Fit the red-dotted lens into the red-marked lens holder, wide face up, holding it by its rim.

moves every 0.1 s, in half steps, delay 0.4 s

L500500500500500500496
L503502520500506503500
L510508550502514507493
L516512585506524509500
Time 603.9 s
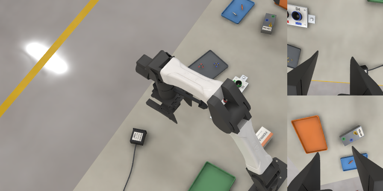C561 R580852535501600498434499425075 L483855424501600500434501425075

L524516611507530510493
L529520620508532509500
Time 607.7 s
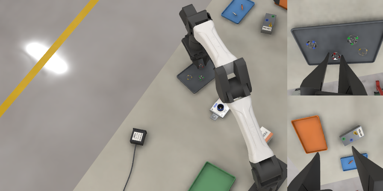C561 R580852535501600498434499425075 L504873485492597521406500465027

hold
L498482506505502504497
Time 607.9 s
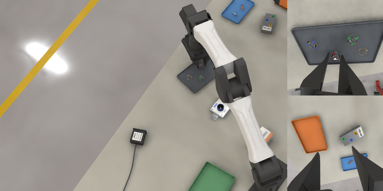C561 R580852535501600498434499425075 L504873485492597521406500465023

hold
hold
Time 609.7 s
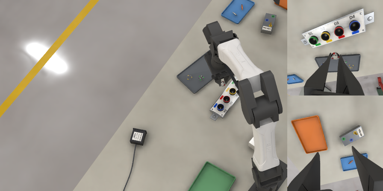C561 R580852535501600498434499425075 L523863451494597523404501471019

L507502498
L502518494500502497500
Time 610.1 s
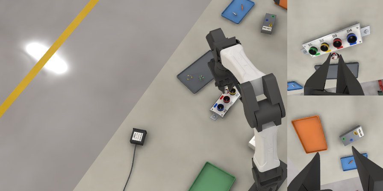C561 R580852535501600498434499425075 L524864450494597523404501471019

L501536488
L501530488
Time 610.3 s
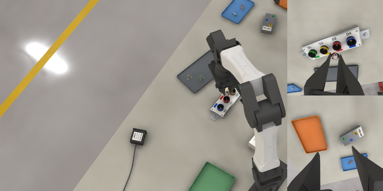C561 R580852535501600498434499425075 L524865449495597522404501471019

L500524490
L499516494497500498500
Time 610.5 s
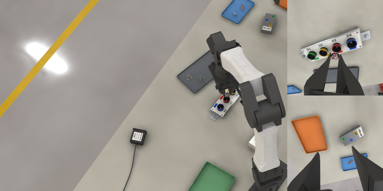C561 R580852535501600498434499425075 L523868448495597522404501471019

hold
hold
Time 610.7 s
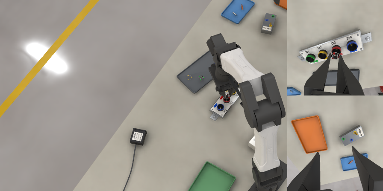C561 R580852535501600498434499425075 L524870448495598521404502471019

hold
L497504500503502500500
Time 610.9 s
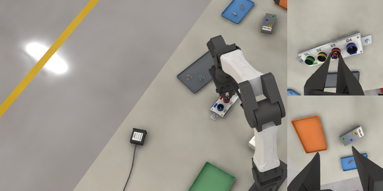C561 R580852535501600498434499425075 L524870447495598521404502471019

L496498505506502502500
L496498505507500500500
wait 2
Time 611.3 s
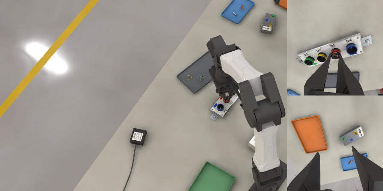C561 R580852535501600498434499425075 L524870447495598521404501471019

L497496500504500501507
hold
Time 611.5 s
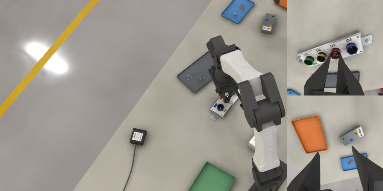C561 R580852535501600498434499425075 L523871448495597522404501471019

L497496500
L498484503
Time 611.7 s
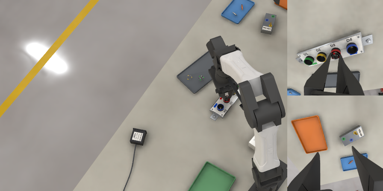C561 R580852535501600498434499425075 L523871448495597523404502471019

L496474502
L495474504
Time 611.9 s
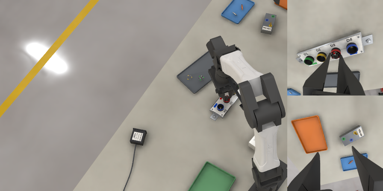C561 R580852535501600498434499425075 L523871448495597523404502471026

hold
L496480509
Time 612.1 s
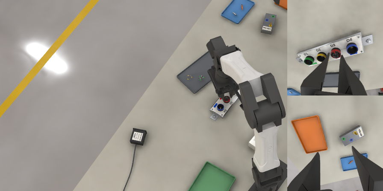C561 R580852535501600498434499425075 L523870448495597523404502471026

L497482508
L497484508504500501491
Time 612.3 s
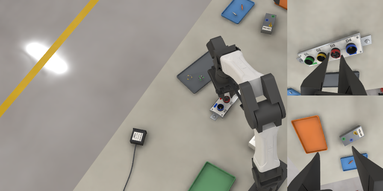C561 R580852535501600498434499425075 L523869447495597522404502471026

hold
hold
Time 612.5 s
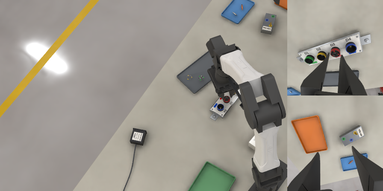C561 R580852535501600498434499425075 L523869447495597523404502471026

hold
L498488503
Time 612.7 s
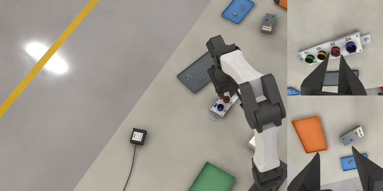C561 R580852535501600498434499425075 L523869448495597523404502471026

L499504502500500500500
L500520497498500499500
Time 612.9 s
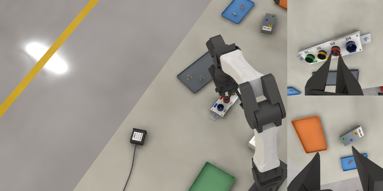C561 R580852535501600498434499425075 L523869448495597523404502471017

L500524497
L501524496
L498520493
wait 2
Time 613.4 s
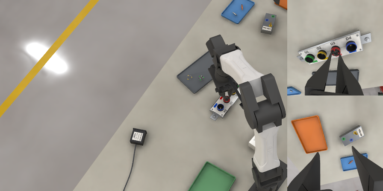C561 R580852535501600498434499425075 L523870448495597524404502471017

L499508494
L498490496498500499500
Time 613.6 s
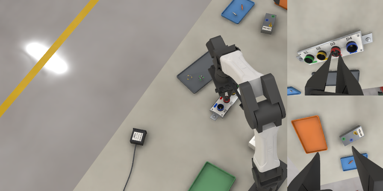C561 R580852535501600498434499425075 L523871448495597524404502471017

L497472498500500500509
L497470500503500500500
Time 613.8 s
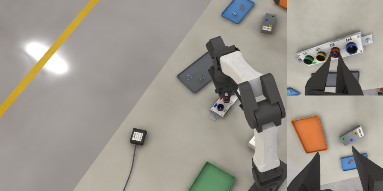C561 R580852535501600498434499425075 L523871448495597523404502471017

hold
L497480508
hold
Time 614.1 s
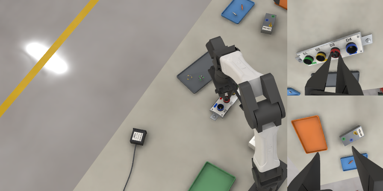C561 R580852535501600498434499425075 L523870447495597522404502470018

hold
hold
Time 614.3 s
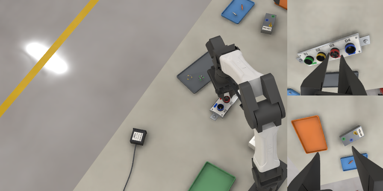C561 R580852535501600498434499425075 L523869447495598522405502470026

L498448503504500501517
L498418503504500501519
L496414505
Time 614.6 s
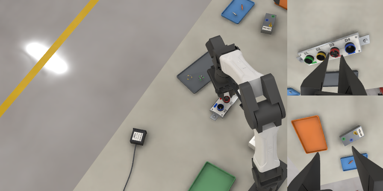C561 R580852535501600498434499425075 L523869447495597522405502470026

L499436502
L500464497
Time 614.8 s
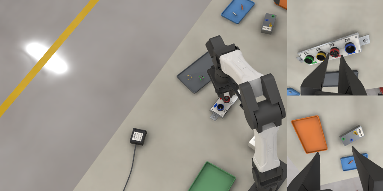C561 R580852535501600498434499425075 L523867446495598521405502470039

L498478499
hold
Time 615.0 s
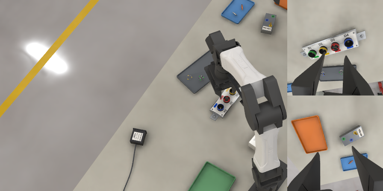C561 R580852535501600498434499425075 L523859447495597523405502470045

hold
hold
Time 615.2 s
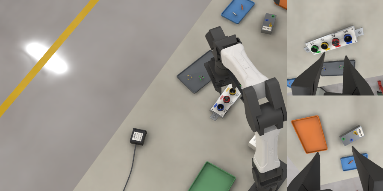C561 R580852535501600498434499425075 L523856447495597522405502470045

hold
hold
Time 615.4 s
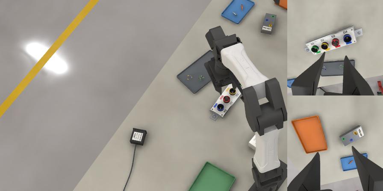C561 R580852535501600498434499425075 L523856446495597522405502470045

hold
hold
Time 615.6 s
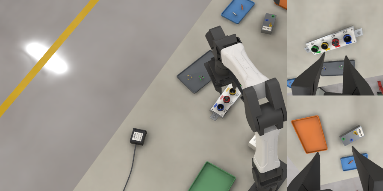C561 R580852535501600498434499425075 L523856446495597522405502470045

hold
hold
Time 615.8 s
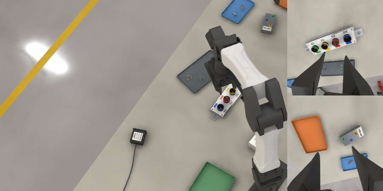C561 R580852535501600498434499425075 L523856446495597522405502470045

hold
hold
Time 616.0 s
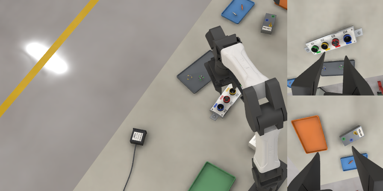C561 R580852535501600498434499425075 L523856446495597522405502470045

done
